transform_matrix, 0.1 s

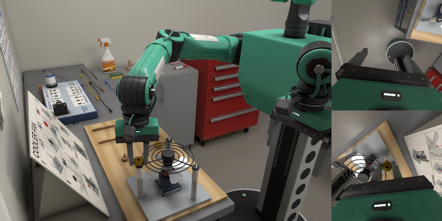R 702 92 159, 0 0 -100, 94 -35 0, 29. L 436 356 264, 0 0 -100, 0 -100 0, 110. Base. Camera 903 650 605, -41 -80 -44, -89 45 1
right matrix: 0.350 0.937 0.000 0.702 0.937 -0.350 0.002 0.092 0.002 0.000 -1.000 0.159; gripper: 0.029
left matrix: 1.000 -0.001 -0.003 0.436 -0.001 -1.000 -0.003 0.356 -0.003 0.003 -1.000 0.264; gripper: 0.110
base: 0.000 0.000 0.000

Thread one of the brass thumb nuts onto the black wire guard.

right matrix: 0.350 0.937 0.000 0.702 0.937 -0.350 0.002 0.091 0.002 -0.001 -1.000 0.159; gripper: 0.044
left matrix: 1.000 -0.001 -0.003 0.436 -0.001 -1.000 -0.002 0.356 -0.003 0.002 -1.000 0.264
